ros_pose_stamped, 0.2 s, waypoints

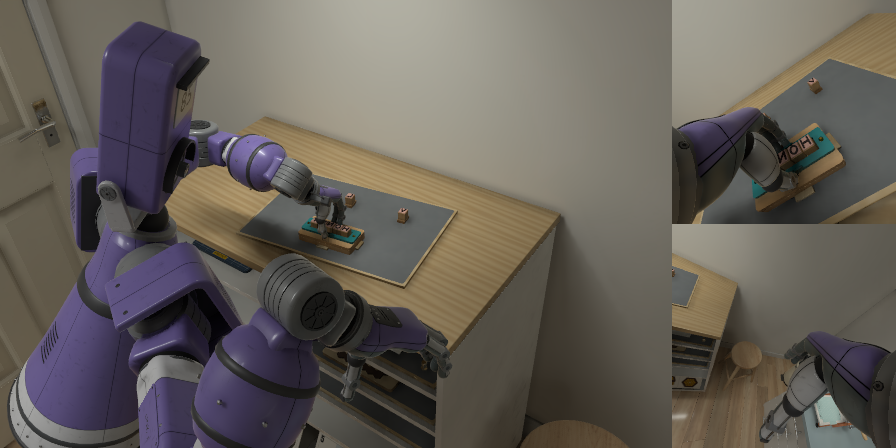R 291 -451 329, 0 0 -100, 100 0 0, 96, tips 15 -12 123, 21 106 124, 4 106 125, -13 107 122. L 489 215 43, 0 0 -100, -82 -57 0, 40, tips 15 -20 124, 23 -75 125, 7 -75 125, -10 -40 64. Base. Camera 52 -919 961, 30 74 -60, 90 -42 -7
right_pose: {position: {x: 0.2914, y: -0.4512, z: 0.3288}, orientation: {x: 0.707, y: 0.707, z: 0.000, w: 0.000}}
right_gripper: {position: 0.0960}
right_thumb: {thumb_x: 0.0149, thumb_y: -0.0120, thumb_z: 0.1231}
right_index: {index_x: 0.0211, index_y: 0.1056, index_z: 0.1242}
right_middle: {middle_x: 0.0039, middle_y: 0.1063, middle_z: 0.1253}
right_ring: {ring_x: -0.0125, ring_y: 0.1067, ring_z: 0.1216}
left_pose: {position: {x: 0.4893, y: 0.2149, z: 0.0427}, orientation: {x: 0.885, y: -0.465, z: -0.001, w: 0.001}}
left_gripper: {position: 0.0401}
left_thumb: {thumb_x: 0.0151, thumb_y: -0.0202, thumb_z: 0.1245}
left_index: {index_x: 0.0235, index_y: -0.0753, index_z: 0.1252}
left_middle: {middle_x: 0.0065, middle_y: -0.0753, middle_z: 0.1253}
left_ring: {ring_x: -0.0099, ring_y: -0.0401, ring_z: 0.0644}
base: {forward: 0.0000, left: 0.0000, turn_left: 0.000}

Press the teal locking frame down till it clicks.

right_pose: {position: {x: 0.2915, y: -0.4512, z: 0.3287}, orientation: {x: 0.707, y: 0.707, z: 0.000, w: 0.000}}
left_pose: {position: {x: 0.4893, y: 0.2149, z: 0.0447}, orientation: {x: 0.885, y: -0.465, z: 0.000, w: 0.000}}
left_gripper: {position: 0.0244}
left_thumb: {thumb_x: 0.0160, thumb_y: -0.0345, thumb_z: 0.1218}
left_index: {index_x: 0.0228, index_y: -0.0678, index_z: 0.1245}
left_middle: {middle_x: 0.0065, middle_y: -0.0679, middle_z: 0.1234}
left_ring: {ring_x: -0.0099, ring_y: -0.0401, ring_z: 0.0615}
